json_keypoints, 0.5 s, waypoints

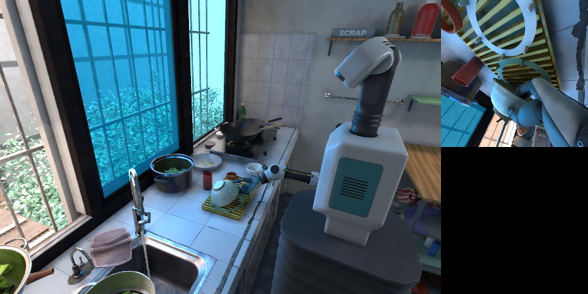R 484 -284 130, 84 51 19, 13 16 -98, 2, tips 18 42 123, 25 59 125, 6 57 125, -11 43 56, -22 42 51. Base. Camera 41 694 819, 44 -80 -41, -88 -48 2
{"arm": {"points": [383.5, -346.0, 106.8, 482.4, -285.9, 140.4, 485.2, -282.5, 119.2], "thumb": [17.5, 41.6, 122.7], "index": [25.0, 59.3, 125.1], "middle": [5.8, 57.3, 125.2], "ring": [-10.5, 43.2, 55.8], "little": [-22.0, 41.8, 50.9]}, "base": [0.0, 0.0, 0.000]}

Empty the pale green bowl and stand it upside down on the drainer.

{"arm": {"points": [383.7, -354.3, 113.8, 481.4, -285.9, 137.8, 482.5, -285.0, 97.9], "thumb": [15.3, 28.8, 123.6], "index": [24.3, 67.0, 125.0], "middle": [5.7, 64.8, 125.4], "ring": [-10.5, 41.7, 59.4], "little": [-22.0, 40.4, 54.4]}}
